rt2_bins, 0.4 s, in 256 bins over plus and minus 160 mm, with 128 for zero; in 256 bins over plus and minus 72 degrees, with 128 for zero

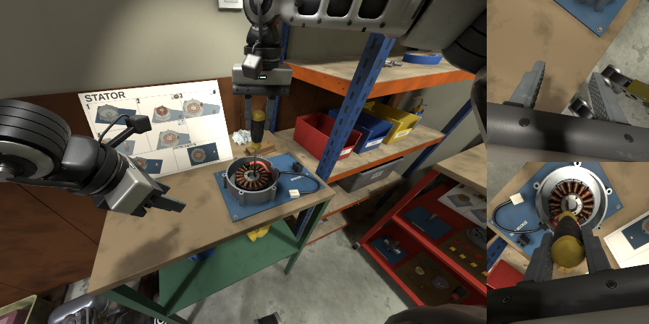R 457 -141 240, 0 1 -100, 29 96 1, 32. L 360 73 150, 26 -41 -88, -84 -54 0, 54. Base. Head -14 40. Camera 122 -21 420, 74 -19 -65, -25 -97 0

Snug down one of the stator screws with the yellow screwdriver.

0 134 125 128 127 128 208 202 128 128 128 128 128 128 130 128 128 128 128 128
